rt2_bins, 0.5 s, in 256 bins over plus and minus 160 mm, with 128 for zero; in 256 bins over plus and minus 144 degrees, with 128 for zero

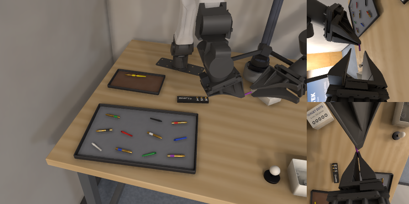R 312 -19 927, -13 39 -91, 84 54 11, 5. L 292 12 938, 73 -52 -45, -39 23 -89, 36. Camera 958 12 1398, -69 -33 -64, -43 90 0

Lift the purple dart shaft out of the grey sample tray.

0 126 131 131 129 129 128 255 128 128 128 128 128 128 165
